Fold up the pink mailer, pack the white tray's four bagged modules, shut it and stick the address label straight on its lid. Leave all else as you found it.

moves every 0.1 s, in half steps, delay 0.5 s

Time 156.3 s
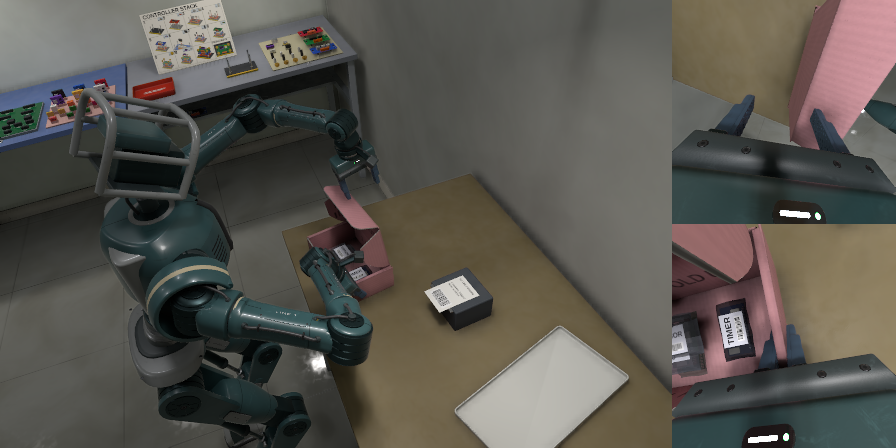C542 R484770479546586522543500410009e481705398 L492714524519598509412521458074e421669561

L499514504510500480482
L496502501510500480500
L496500499514498477482
L494504500514498477500
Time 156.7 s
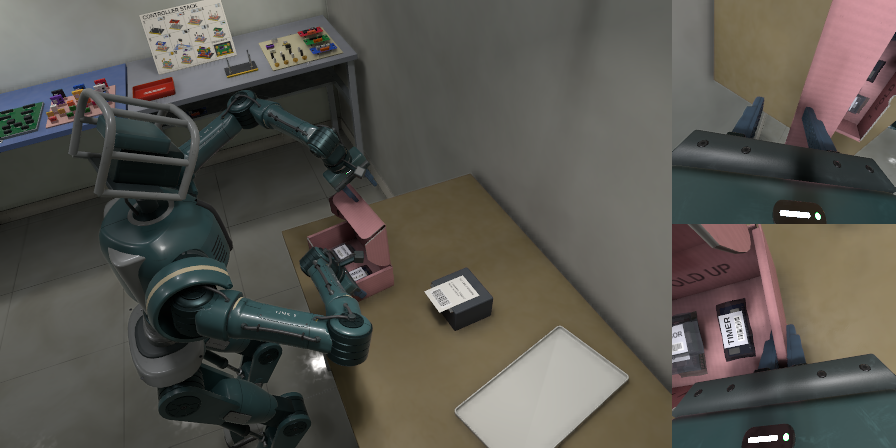C542 R484770479546586522543500410009e481705398 L494717525544588520421548462054e417669566

L494506502512500477500
L497506503508500485500
L501506504503498497516
L506502506495498516500
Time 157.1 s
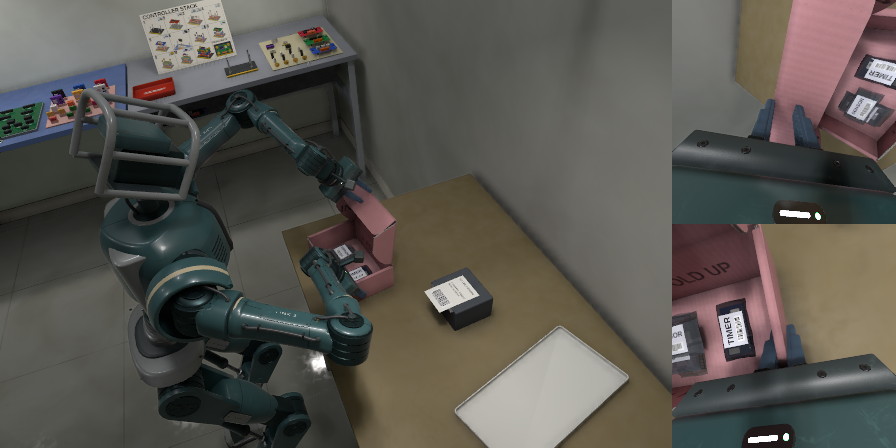C542 R484770479546586522543500410009e481705398 L493719525560575528432566468021e416669568

L511498509488498529525e501492496
L513498508486498534500e502490493
L511502507484498536521
L508502506484500536500
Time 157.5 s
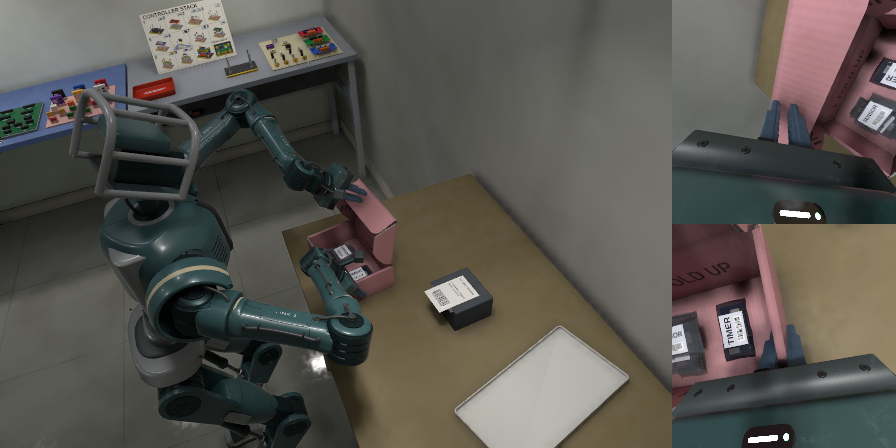C542 R484770479546586522543500410009e481705398 L492719524570564532442577472013e416669568

L508504504484500536540
L513510506484500535540
L514520506486500534540
L492534496488500527537
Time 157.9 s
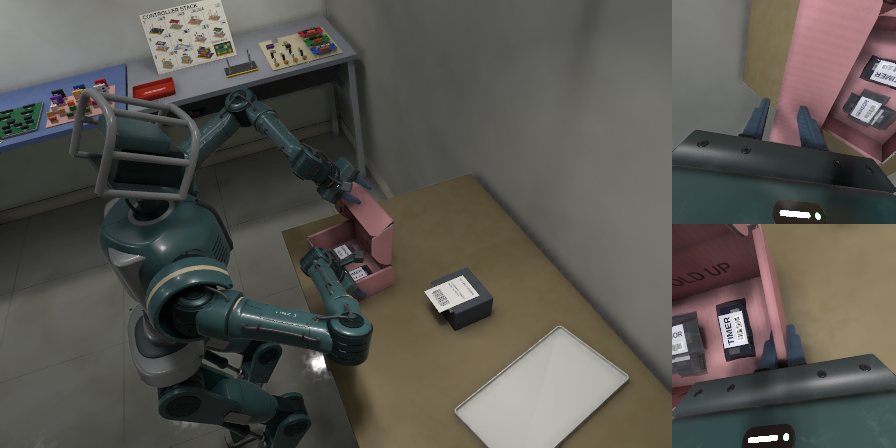C542 R484770479546586522543500410009e481705398 L493718525558576528431565467042e416668567

L470540484491500518500
L474528490497500509500
L492512496
hold
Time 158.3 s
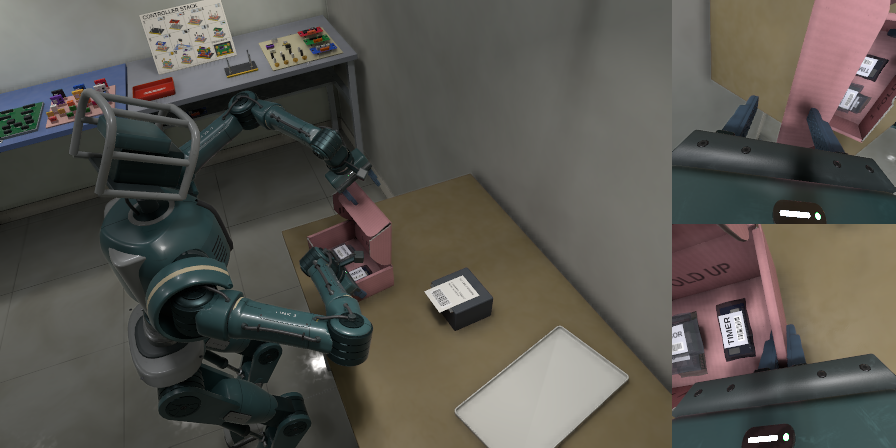C542 R484770479546586522543500410009e481705398 L495719526537591517418541461073e419669564

hold
L491520497505498490500e492496509
L484540495509498482500e486500517
L489548497511500475500
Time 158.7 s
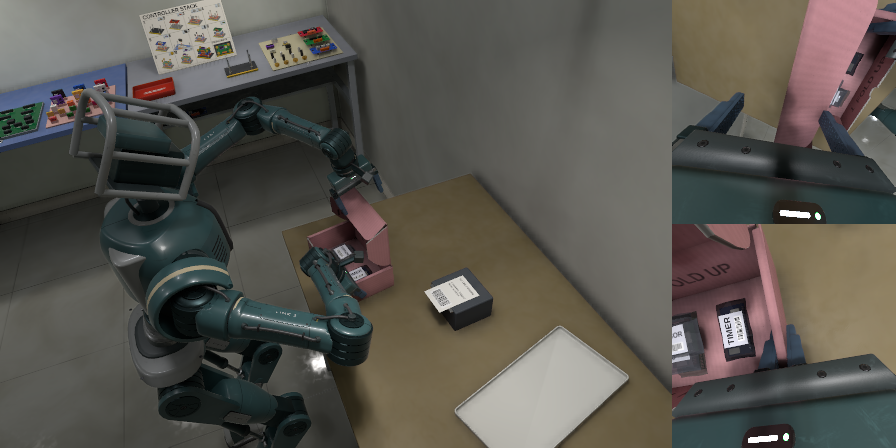C542 R484770479546586522543500410009e481705398 L491725524524597511413526459109e420673564

L498548501514500472500
L510546505514500472500
L518542509511500475500
L522536510510502478500
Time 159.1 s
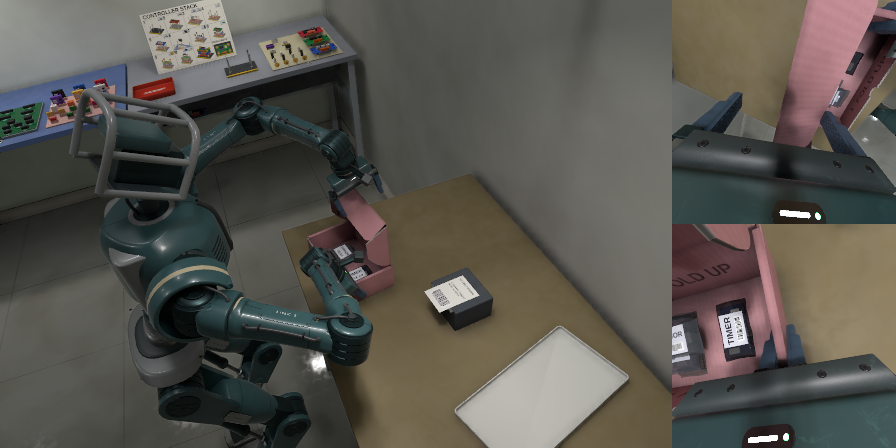C542 R484770479546586522543500410009e481705398 L490726523526596513414528459110e420673564

L520530510509502482500
L506522505504500492500
L488518495
L461520483496500508500
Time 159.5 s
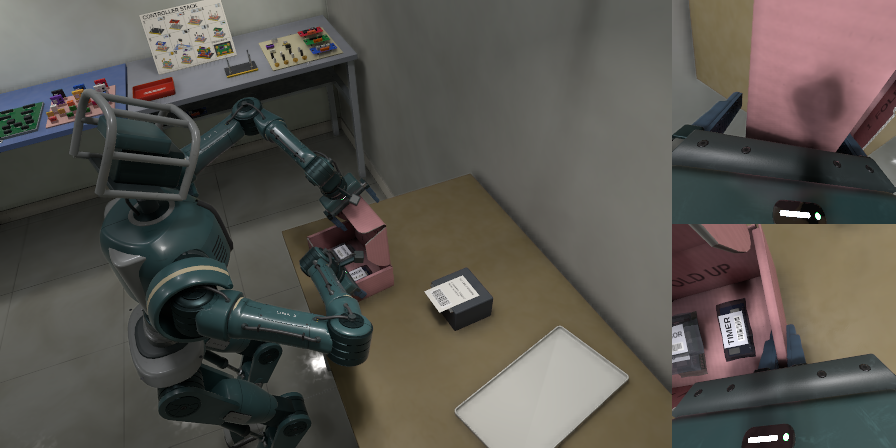C542 R484770479546586522543500410009e481705398 L490736523544587522421549462110e418675567

L439520473496500514500
L436518472495500516500e498494501
L443516472493500517500
L446518475493500519500
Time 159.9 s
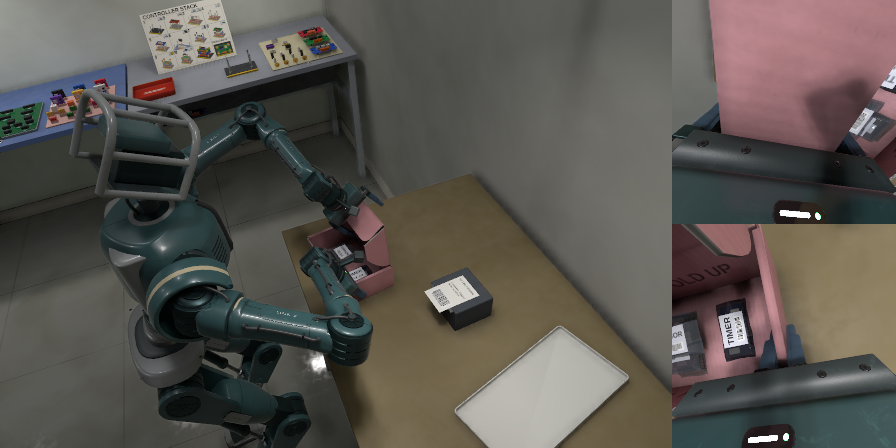C542 R484770479546586522543500410009e481705398 L492742524554580526428560465110e419679567

L453512479492498521500
L485478492489498525500
L517438507488500527500
L531414511488500527500
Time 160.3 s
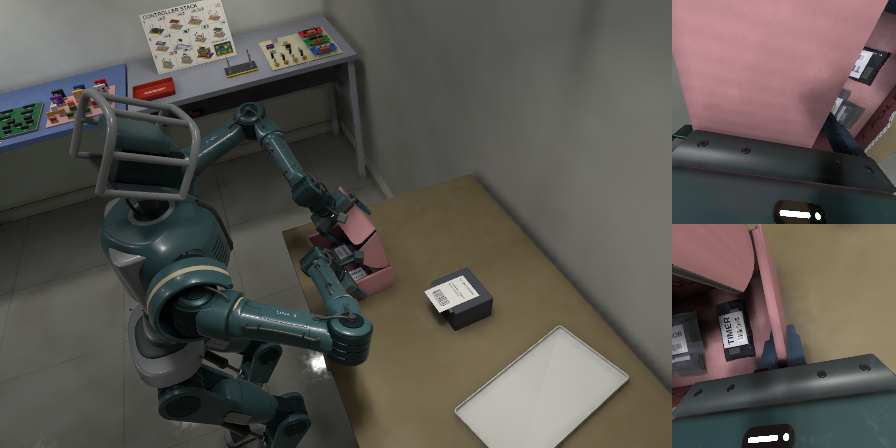C542 R484770479546586522543500410009e481705398 L480745519547585522423552463110e418679568

L530410509488500527500
L518408505488500527500e508466479
L506408500488500527500e507464477
L504408499488500527500e510468472
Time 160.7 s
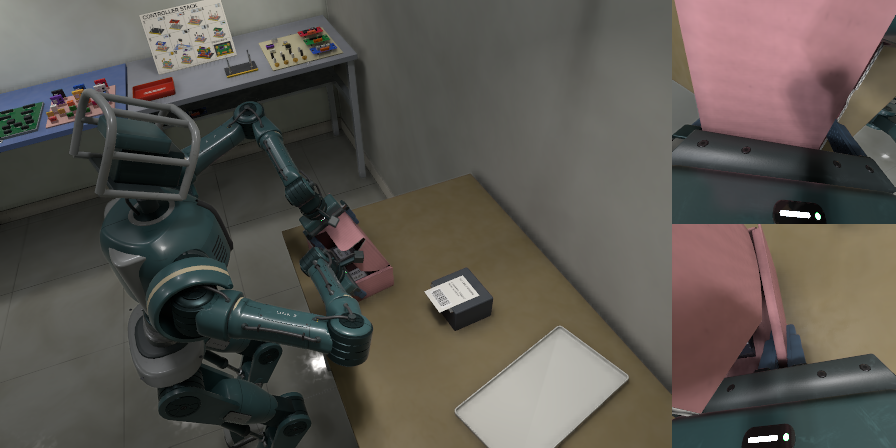C542 R484770479545586522543500410009e481705398 L474745516535592517417539460110e418679569

L511416503488500527500e514474466
L536448514489500525500
L560482525490500520500
L554500525492500515500
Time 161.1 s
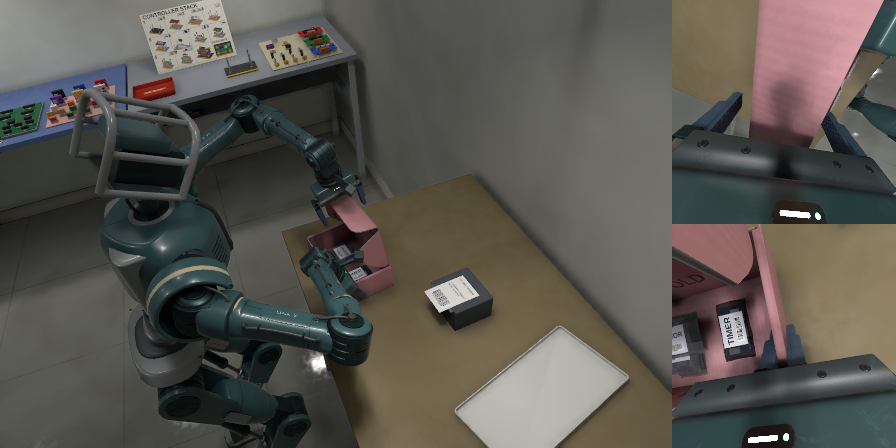C542 R484770479546586522543500410009e481705398 L479726518516598508411518457110e418672566

L528502514
hold
L503502501502498499500
hold
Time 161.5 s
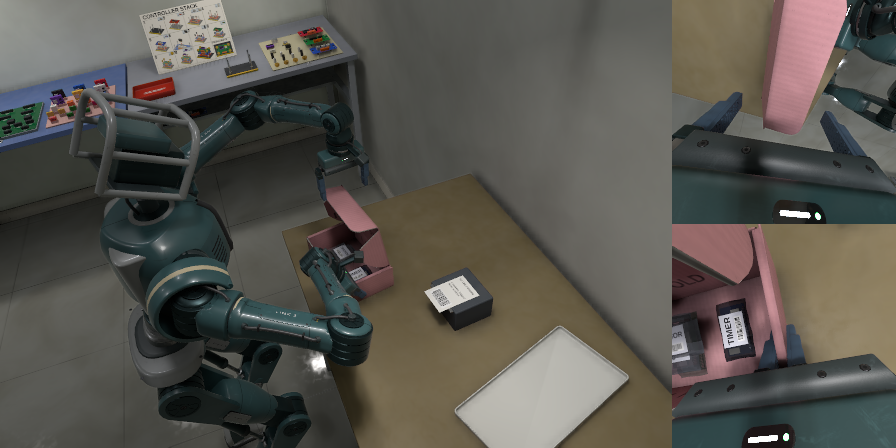C542 R484770479546586522543500410009e481705398 L483709520494600497410493457110e424668555

hold
R499508496501502502521 L491532497504500492490
R499504496 L479560492506500486475
R500498500500500500500 L477564493505500488500e480518544
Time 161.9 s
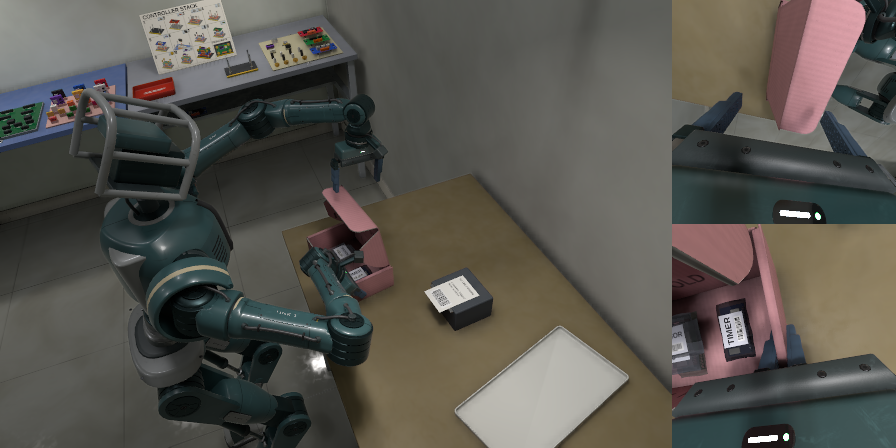C542 R484770479546586522543500410009e481705398 L488709523489599495410488458110e427669551

R497490499 L484550495501500496470e492512521
R487456494e503472497 L492538496
R477420488e505454488 L495528497500500500472
R476410483498496501500e501452483 L495518497
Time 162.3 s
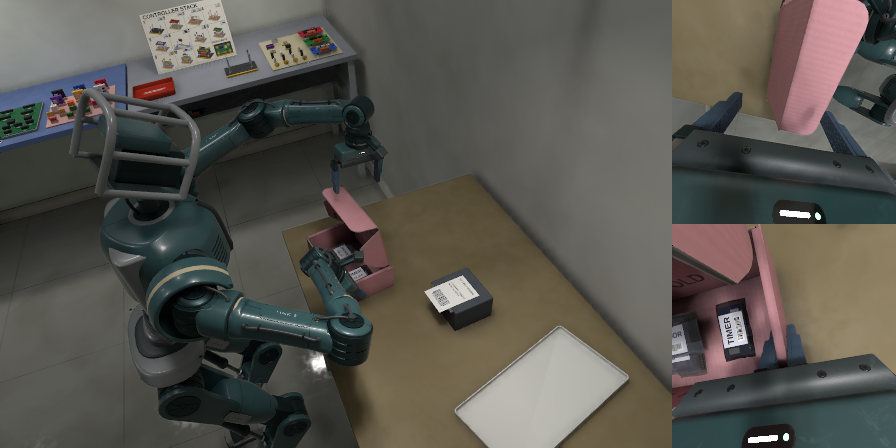C542 R484771479545587521543500410014e481705398 L488711522491600496410490457108e426669553

R481422479496490501500e498452473 L493512498500500500476
R493448479492480501500e493464473 L493510498
R503474482488470502500 L492508496502500499500
R509490482486466502500 L486510494506500492500
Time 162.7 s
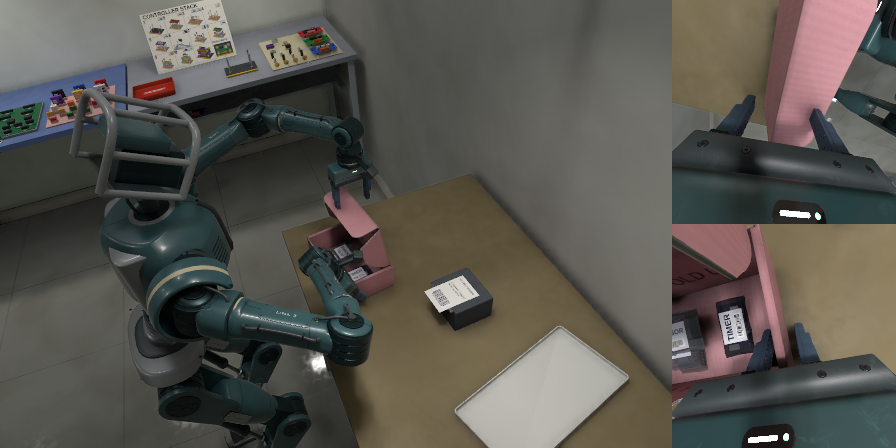C542 R483767478545587521543500410030e481703397 L484722521496600498410496457072e423673560

R513496481486464502500 L481512492509500482500
R513496481486464502500 L474516490513500475500
R513496481486464502500 L469520489514500470500
R510496480486464502500 L467524488516500470500
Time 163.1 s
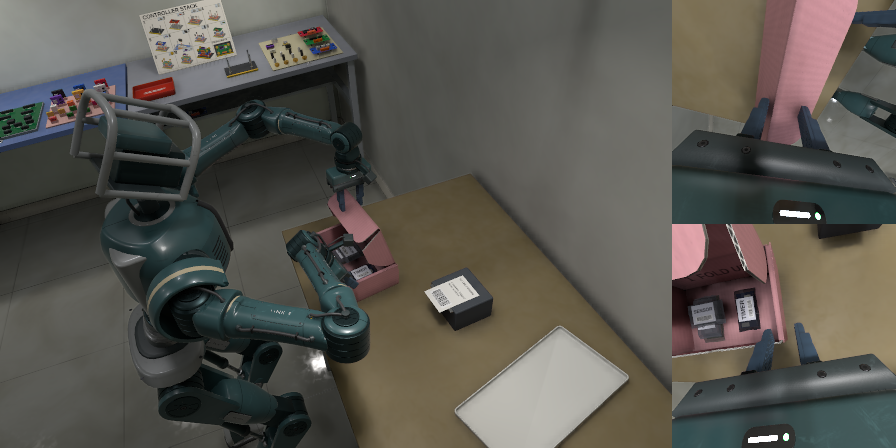C542 R479751474543587522550498413030e481693392 L483725520497600498410496457040e422674561

R510496480486464502500 L467526488516500470500
R513496481486466502500 L469528489515500468500
R513498481486464502500 L472528490517500467500
R513496481486464502500e492484488 L474530491517500469500
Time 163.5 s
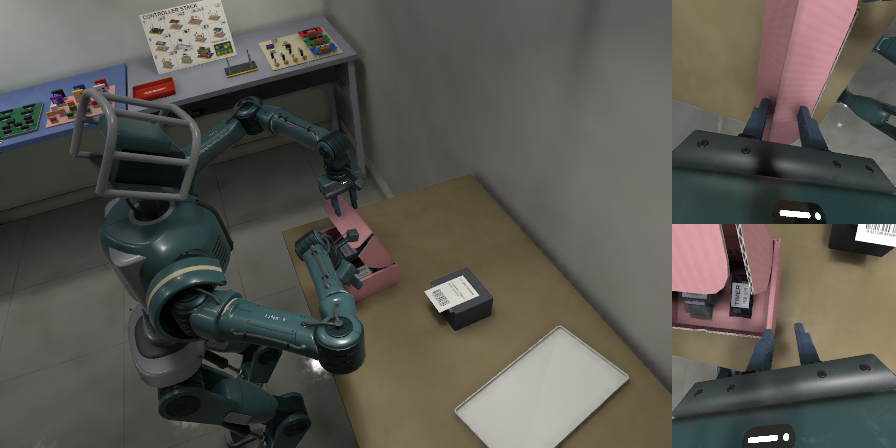C542 R481749469534591524573490433030e477689383 L478727518511599506411513457040e418672567

R512496479486464502500 L476532491516500470500e512500486
R513496481488466502500 L479534492515500468500
R511496482488464502500 L481536492517502467500
R511496482486464502500 L483538493517502467500
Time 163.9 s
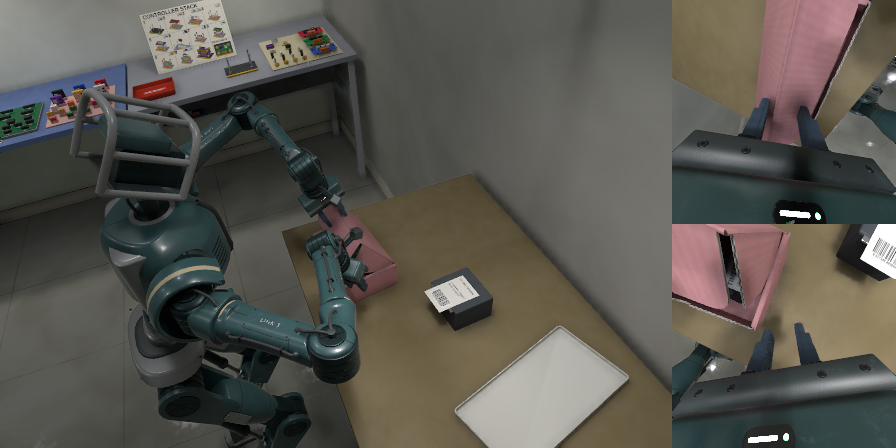C542 R483748466527594523587486453030e476688379 L472732515532593515416536459040e415671569

R513496481485464500500 L487536494515500468500
R512496479485464500500 L488538495515500468500
R510496480486464502500 L490534495514500472500
R513496481486466502500 L488534495502502499500
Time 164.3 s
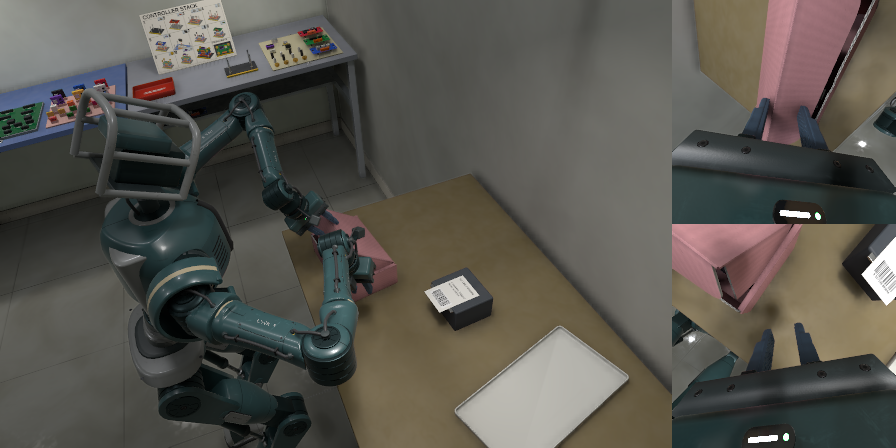C542 R486747461519596519597485482030e474685376 L466739512556578527429562466040e420672565

R515498482486466502500 L491536497490500526500
R515498482486464502500 L491536497482500542500e480494529
R514498483486466502500 L486536496479500547500
R507498489492480501500 L483540493480502548510
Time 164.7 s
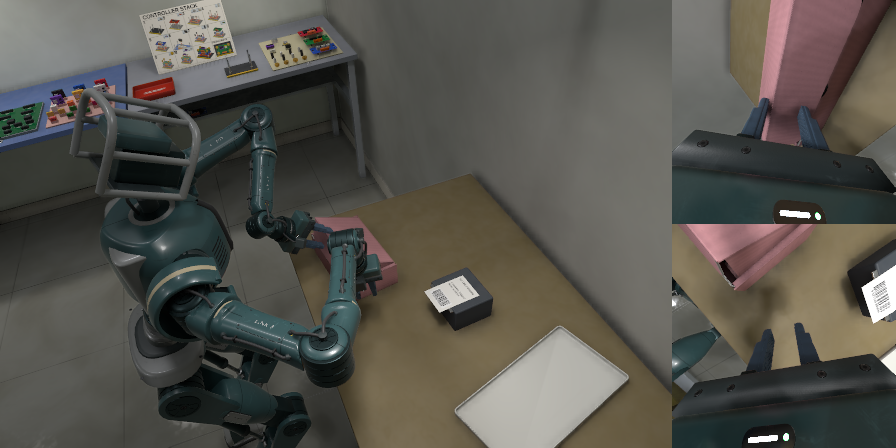C542 R488746457514598514599485507030e473684376 L464745511571561535445579473043e425678558

L481544493478502549505
R503500501500498500500 L492520496480498542500
L487508494481498540496
R500500500 L489510491482500537500
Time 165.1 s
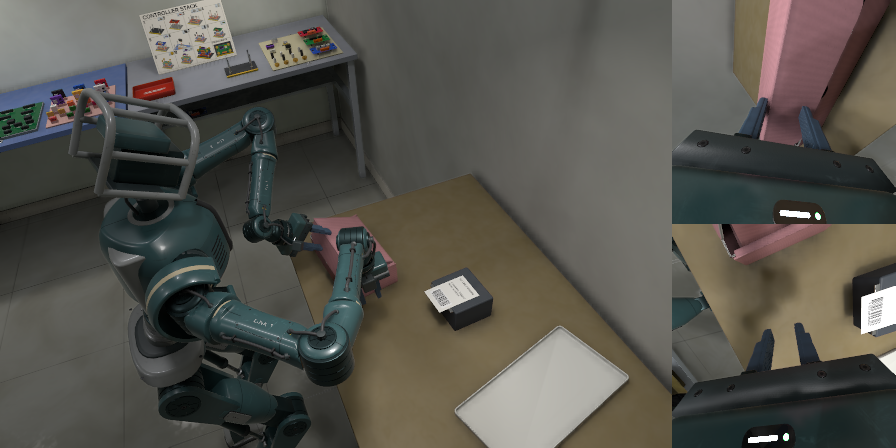C542 R491745453509599507593489534030e474683376 L463745510569564533443577471044e425677559

L492514494482500535500
L494516495482500535500e493512511
L495518497483500533500
L497526497484500530500
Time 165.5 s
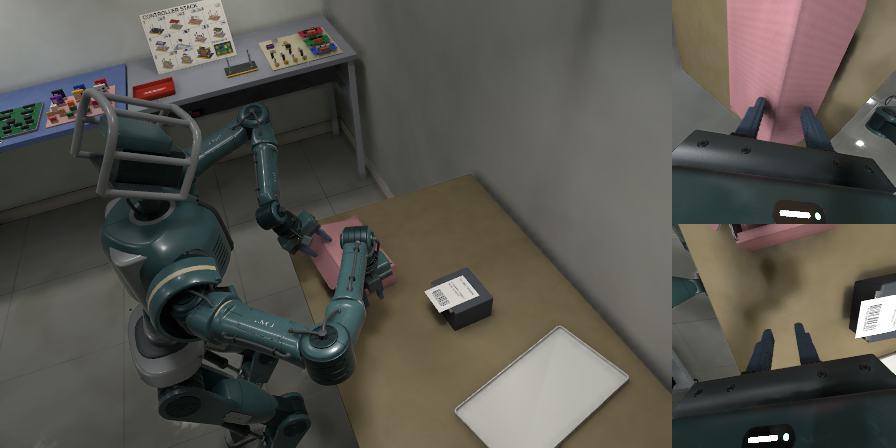C542 R492745452508600504590491543030e474683376 L460751509547585523423552463048e421678565

L497534497486500528500
L497530499492500519500
hold
hold
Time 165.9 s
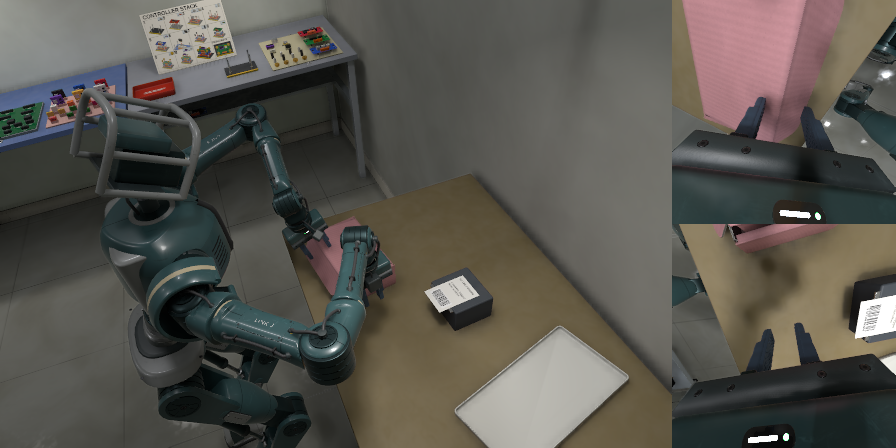C542 R492745452508600504590491543030e474683376 L458754508519598510412521458050e418681568

hold
hold
hold
R504502501
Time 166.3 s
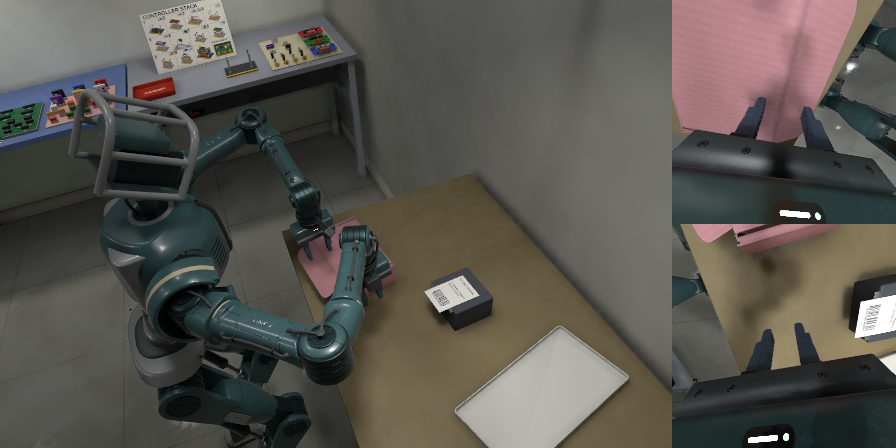C542 R492745452508600504590491543030e474683376 L458756508506600502410506456050e418684569

R506502500
hold
R504502501
hold
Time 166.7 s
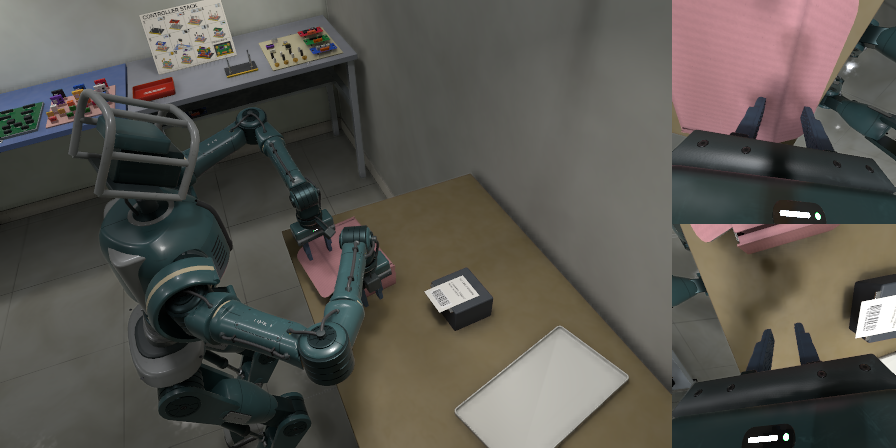C542 R492745452508600504590491543030e474683376 L458756508506600502410506456050e418684569

hold
L496534499
L496538499
L496540499
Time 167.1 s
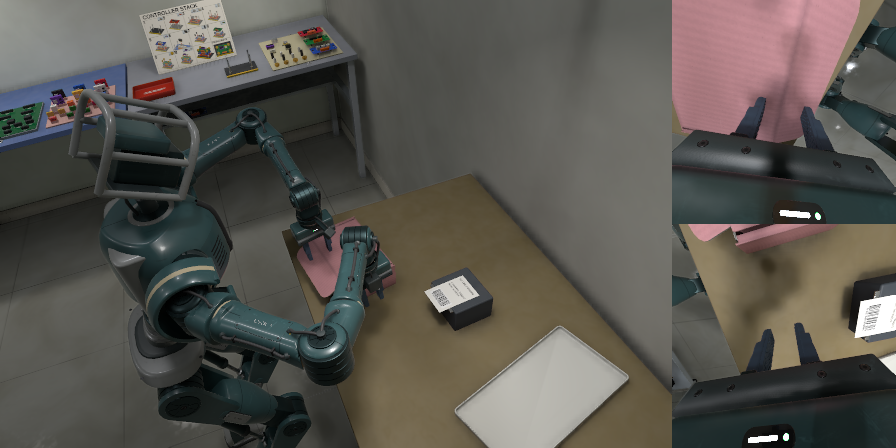C542 R492745452508600504590491543030e474683376 L458756508506600502410507456050e418684569

hold
hold
L514510519497500509470
L533480538
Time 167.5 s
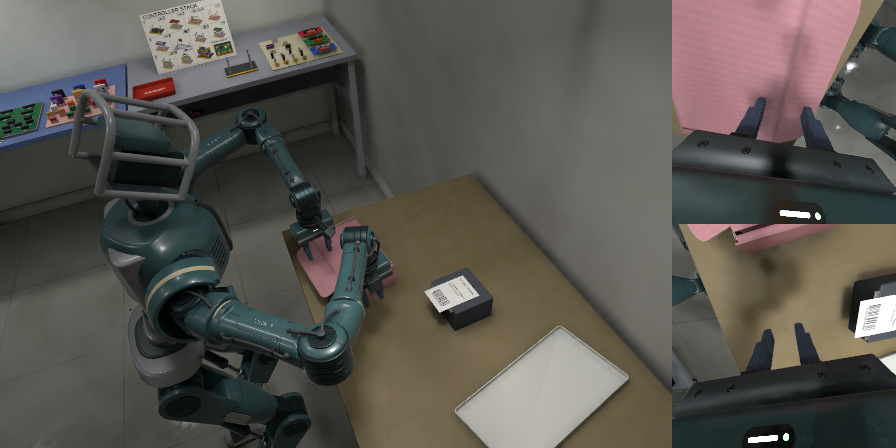C542 R492745452508600504590491543030e474683376 L458756508506600502410507456050e418684569

L545452549e490476507
L541436544
L525458526
L510488512
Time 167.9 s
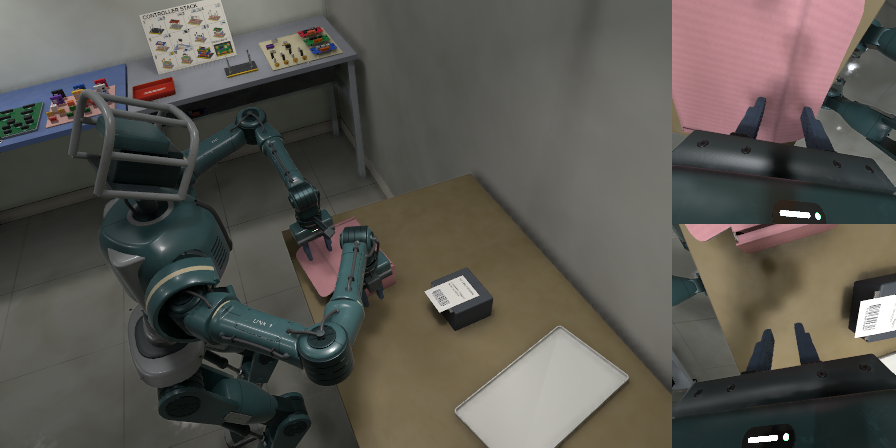C542 R492745452508600504590491543030e474683376 L458756508507600503410508456050e418684569

hold
hold
hold
hold
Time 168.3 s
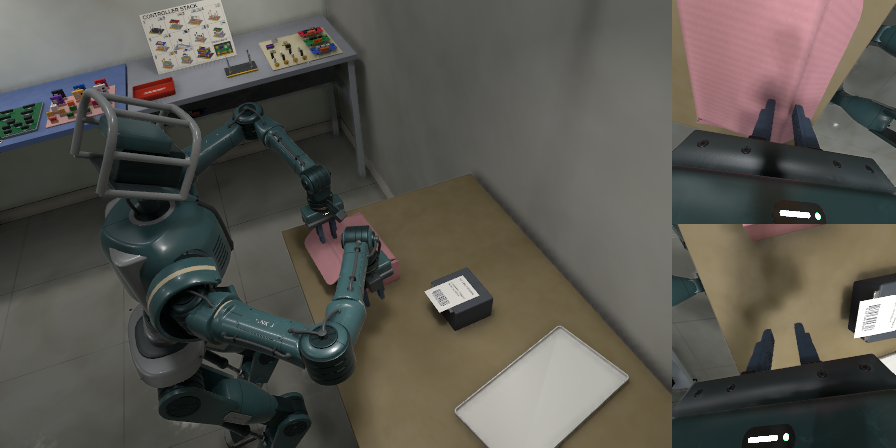C542 R492745452508600504590491543030e474683376 L466747516503600501410504456021e416680571

hold
L497502499
hold
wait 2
R468506517501502496470 L521500502499506504500
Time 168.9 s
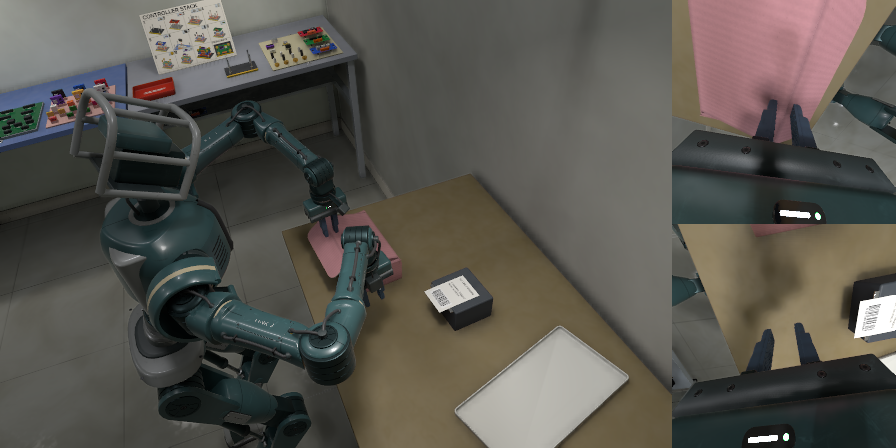C542 R492745452508600504590491543030e474683376 L467746518503600501410503456020e416680571

R435512533503504491500 L543500503496512508512
R417516543506502487500 L556506503
R411518545506502487500 L561512501
R408518548506504487500e526496561 L566514498
R411518549506504487500 L568516502501502497512e532508456
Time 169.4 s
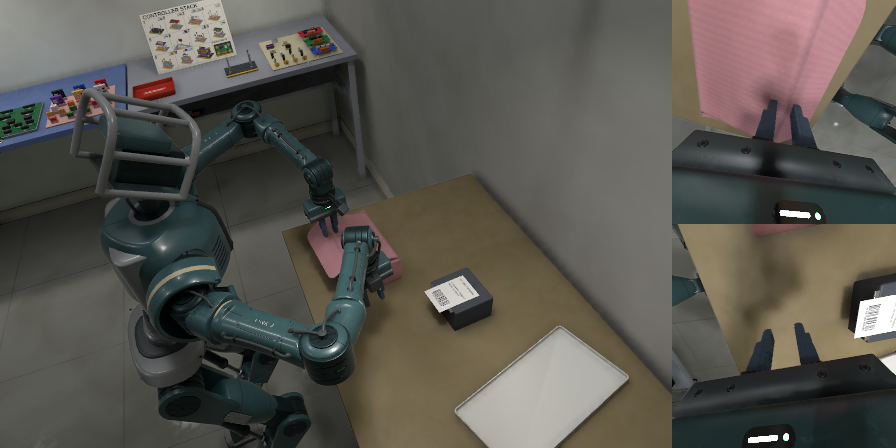C542 R492745452508600504590491543030e474683376 L467746518503600502410504456020e416680571

R420518559506504487500 L574518514
R428520571506504487500 L577520524499500498500
R443522583505504488500 L550516518
R456522592503502491500
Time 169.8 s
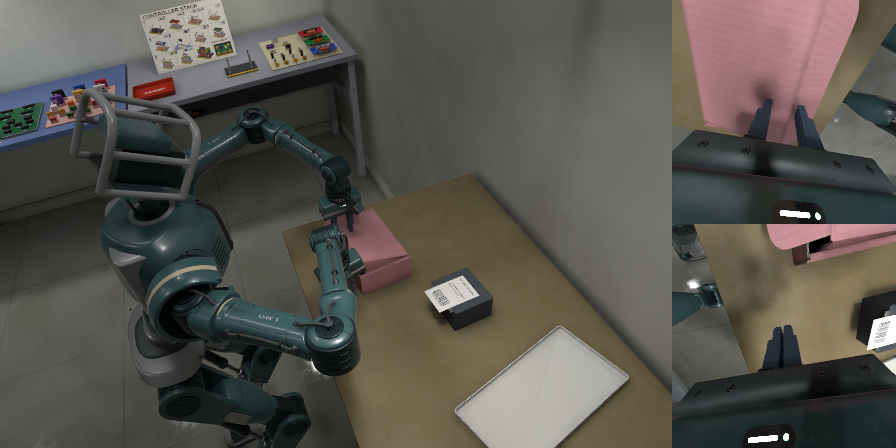C542 R474748461518598508589480540000e478683386 L479747518499600500408499461032e423683563

R461520594 L501500502
R468520590502500499500
R490518573
R511516553
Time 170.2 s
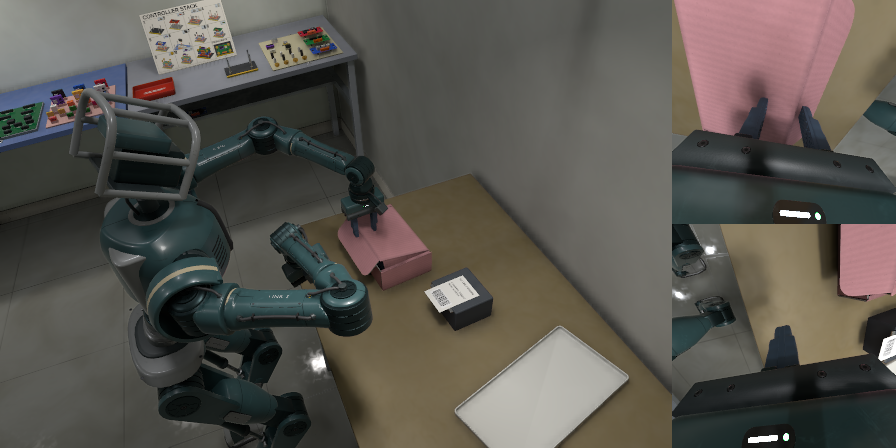C542 R459752473527596512588471537000e483684404 L493751521499600500408499462044e428686555

R514510529e496500514
hold
hold
hold
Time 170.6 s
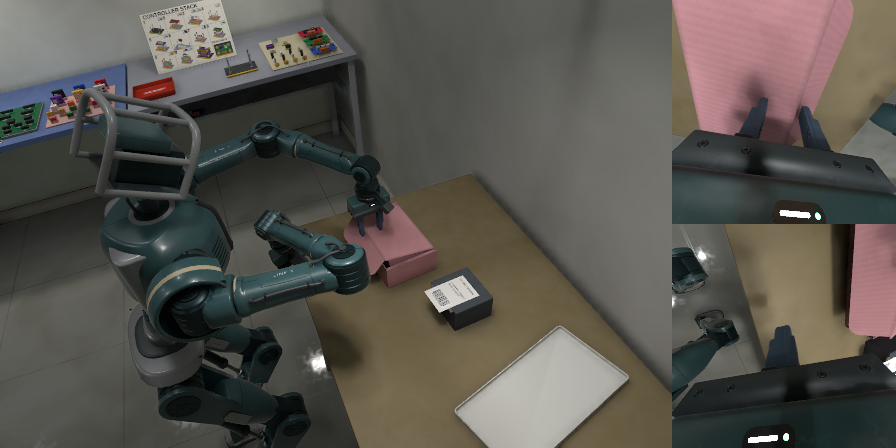C542 R450756492532594512587466536000e482689431 L495751522500600500408500462044e429687554

hold
hold
R497498499
hold
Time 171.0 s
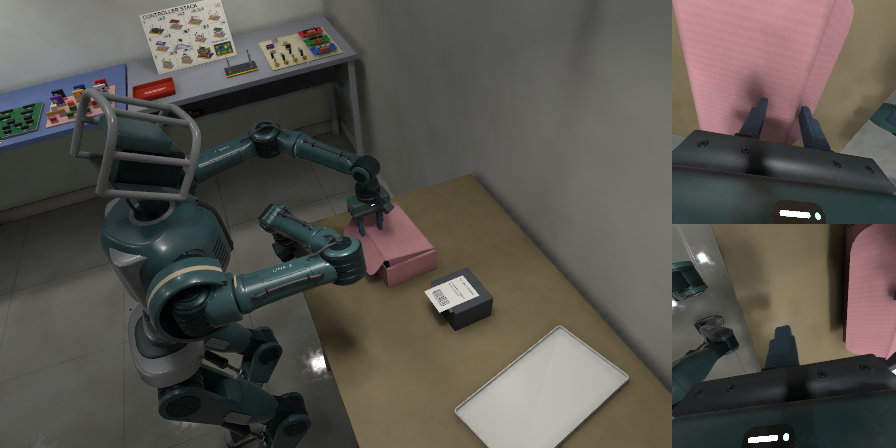C542 R451759500531594513587466536000e480690436 L495751522500600500408500462044e428687554

R498500501
hold
hold
hold
R523476480507498510540
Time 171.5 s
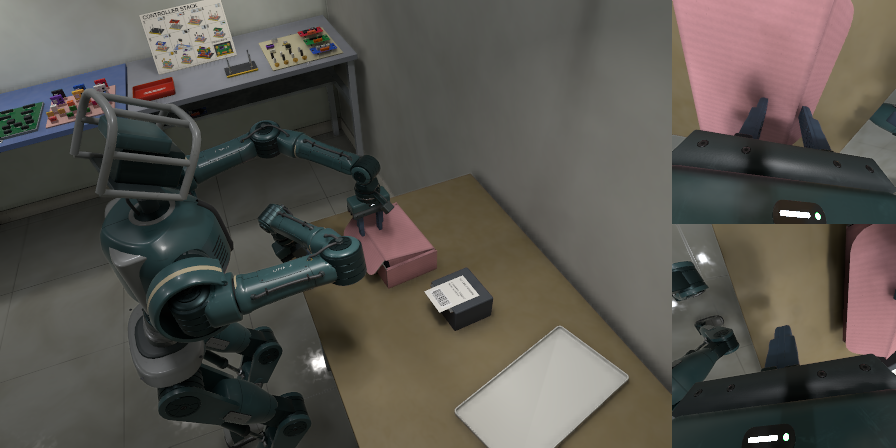C542 R451758500531594513587466536000e480690436 L495751522500600500408500462044e428687554

R546452460513496521540 L497502499
R563440446515496529540 L482502491
R566440450516496531500 L466502486
R576446463518494530500 L455500485
R589460482518494530500 L450500480e486488523
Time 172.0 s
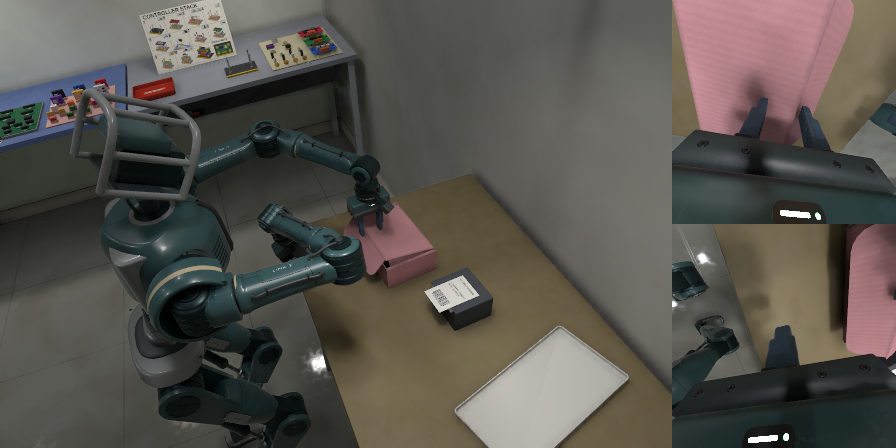C542 R451758499530594514587467536000e480690436 L495751522500600500408500462044e428687554

R599480506515494529500 L450502480501500502500e484484522
R601496527515496527500 L450502480
R603504539513496521500e507520527 L450502480
R600506544509496514500 L450502480
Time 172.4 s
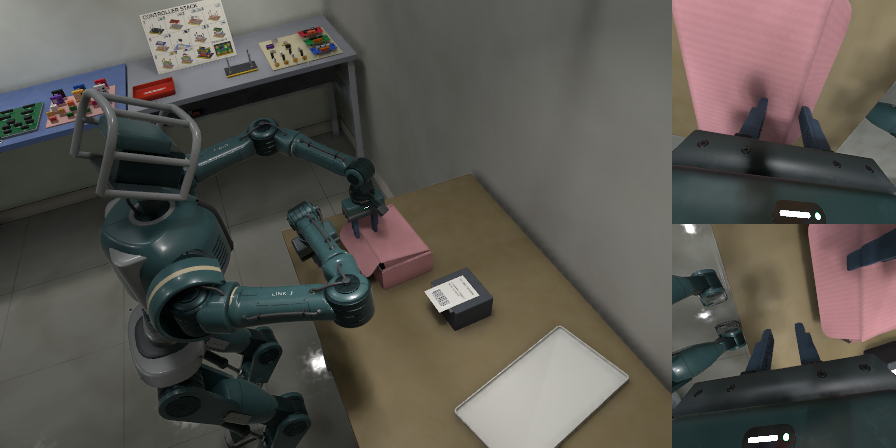C542 R465745489510596526592481536035e483687407 L490751520500600500408500462044e427687557

R591510555 L450500480
R579516569500500500500 L450500482
R553526588 L457502484
R527536598 L464502486
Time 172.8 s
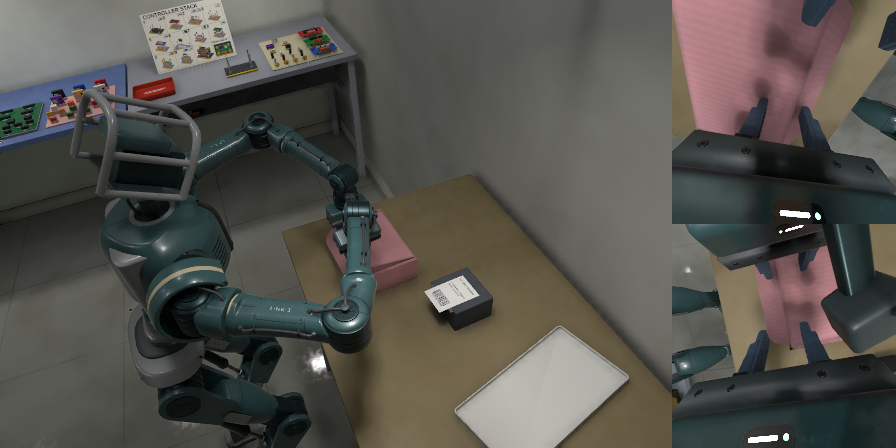C542 R486742491488592537593497538044e482691396 L479751515500600500408500462044e424684562

R508556590e484522600 L479500492
R499572570e481526578 L493500498
R496572539
R494560514
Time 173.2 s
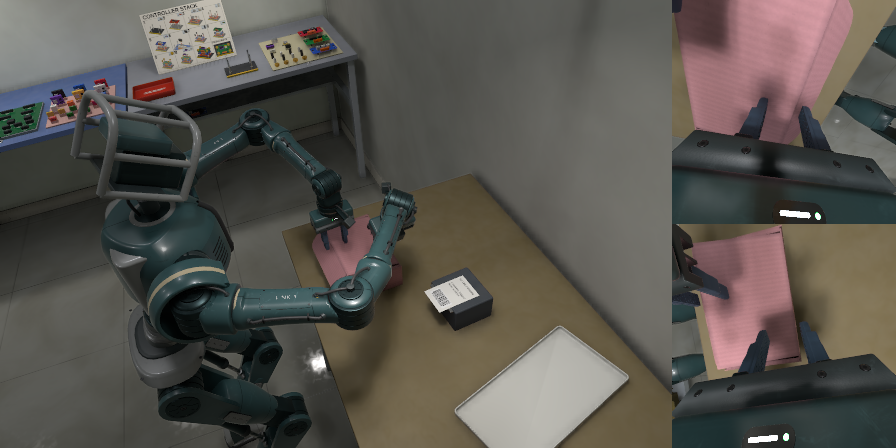C542 R505744504482590539592501539044e484695411 L469751511500600500408500462044e421683566

R497534503
hold
hold
hold
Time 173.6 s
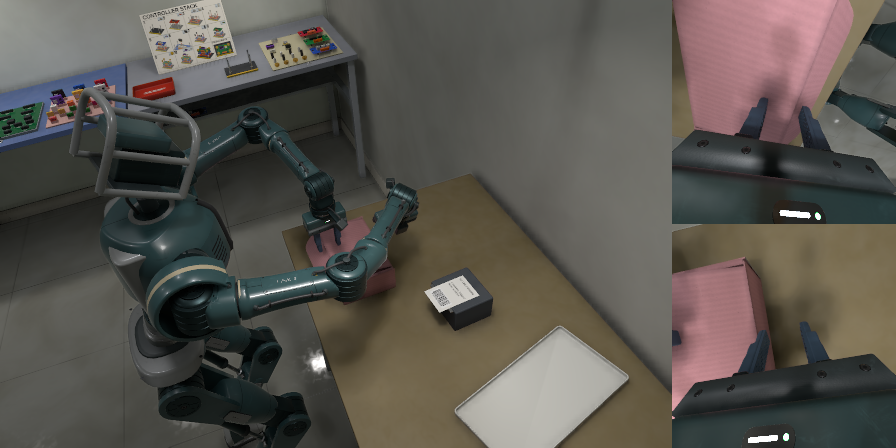C542 R506758522483590539592501539044e480701435 L465751510500600500408500462044e420683567

R494496502 L496494499506504487517
R490494503 L494486500511508475526
L494480500
L496476499501502497500
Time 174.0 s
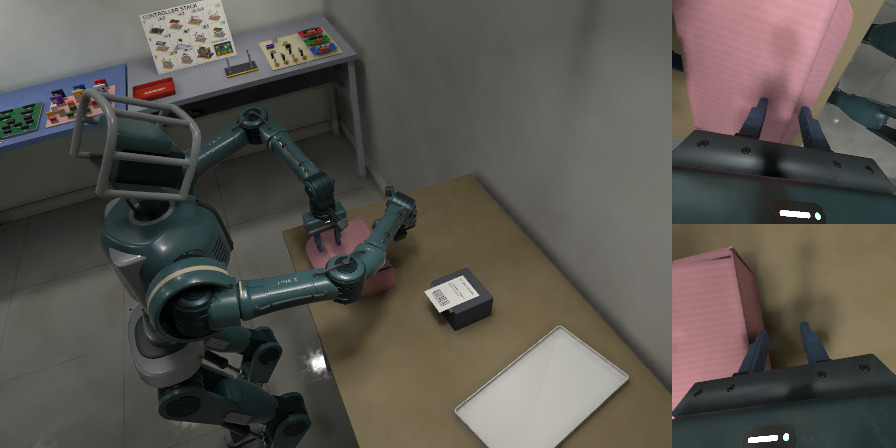C542 R506763522483590539592500539044e479704435 L465751509500600500408500462044e420683567

R500500500 L502480499
L507486502501500496494
L509492503504500486500
L512494505506500479492
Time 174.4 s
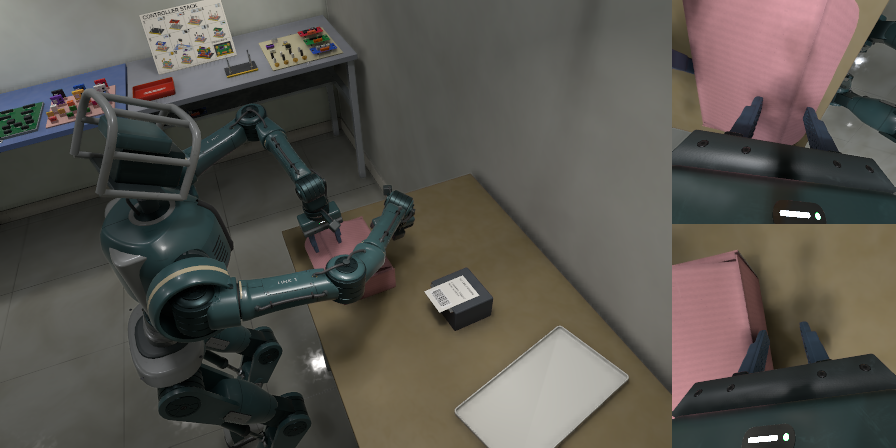C542 R504762523484591539592500539044e480703435 L464748509511599505407512465067e418679568

L514496506509500476500e497484499
L515498508510500474492e497484499
L515500508511500469500e497486499
L513502508513500469492e501490496
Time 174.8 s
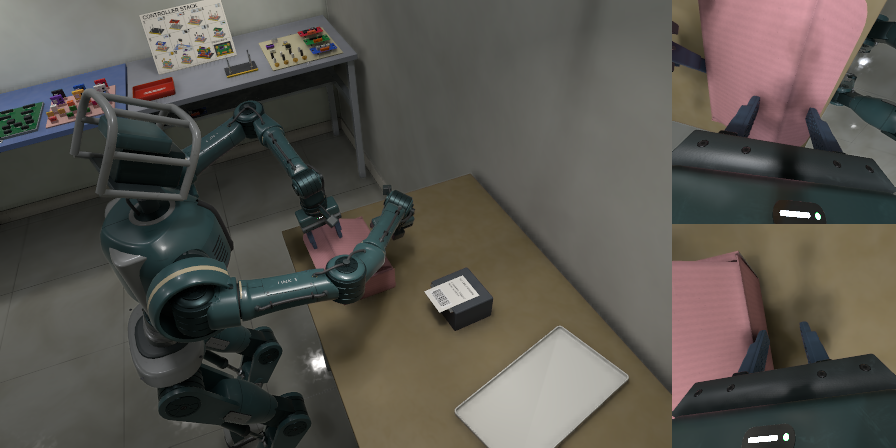C542 R504762522484591539592500539044e480703435 L465745510514599505407515465064e418678568

L514500506514500466500e505496494
L514502504514500464497
L506512505512500467500
L499522503510500472500
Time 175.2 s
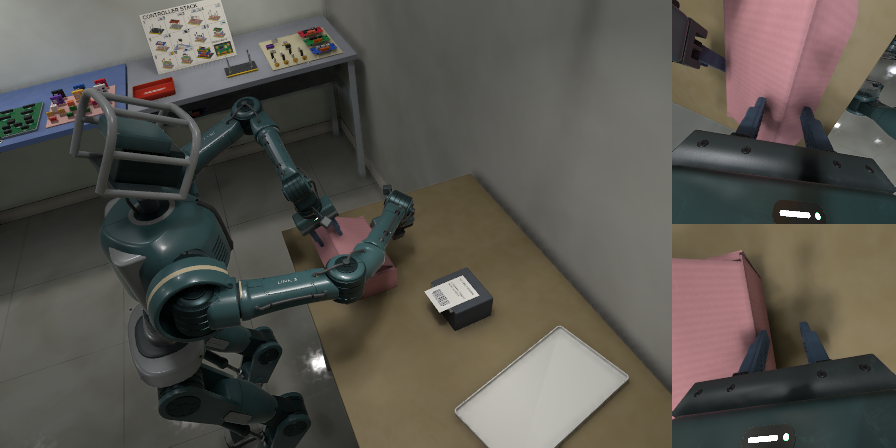C542 R505762523484590539592500539043e480703435 L468744511534593513413537468049e417675568

L496528501510500474500
L496528499511500475500
L497518499506500486500
L500506500503500495500
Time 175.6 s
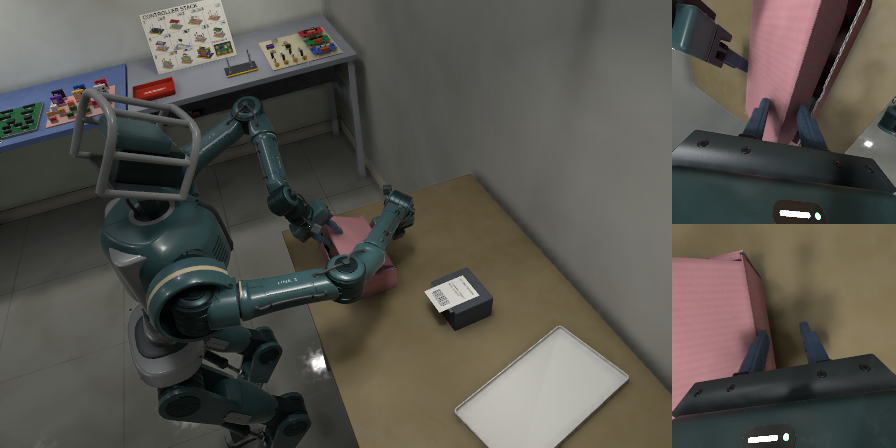C542 R505762523484591539592500538043e480703435 L469745511556580521425560472039e419675567

hold
hold
L500502500497500509506
L497502499495500516500
